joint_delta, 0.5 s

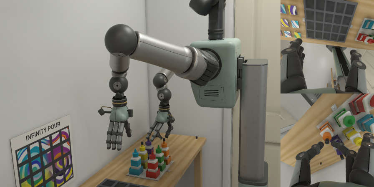R joints 85 45 -112 129 -72 -22 118, 363 -196 983, 4 -1 -100, 59 80 2, 19, tips 0 -19 145, 23 95 135, 0 18 147, -23 94 136. L joints 127 54 -133 134 -68 7 -107, 392 274 1125, 0 0 -100, 0 -100 0, 126, tips 0 76 145, 23 -74 147, 0 -74 147, -23 -74 147. Torso joints 907. Base. Camera -159 1394 1575, 37 -91 -20, -93 -37 -4

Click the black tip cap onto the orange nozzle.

R540462484470519564505509t500496500i500505495m500504500r500506495 B500500500
